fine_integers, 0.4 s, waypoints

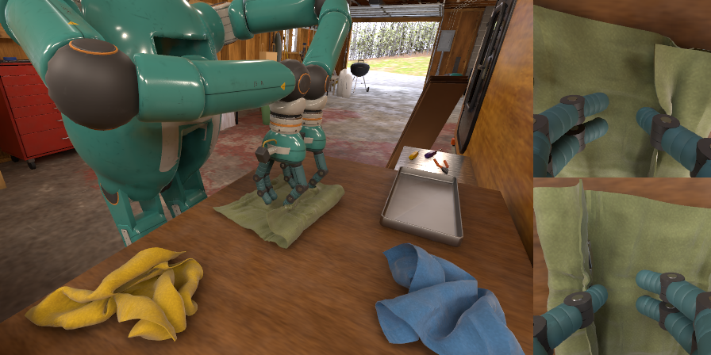R 405 -44 853, -3 -1 -100, -100 -1 3, 22, tips 0 -21 146, 12 19 147, -12 19 146. L 402 79 841, 0 -1 -100, 100 1 0, 22, tips 0 20 146, 12 -19 147, -12 -19 146. Base. Camera 655 -511 1138, -47 78 -41, 85 53 3
40471,-4419,85285,22132,-21939,-259,2230,0,-2050,14564,1152,1914,14685,-1152,1866,14633,40188,7868,84102,22063,22272,-32,2194,0,2022,14587,1152,-1876,14678,-1152,-1888,14646,0,0,0

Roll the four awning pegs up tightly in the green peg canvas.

39478,-4221,85068,22146,-21952,-227,2493,0,-2250,14564,1151,2114,14685,-1152,2066,14633,39470,8066,83968,22354,21982,-37,2475,0,2222,14587,1152,-2076,14678,-1152,-2088,14646,-71,0,0
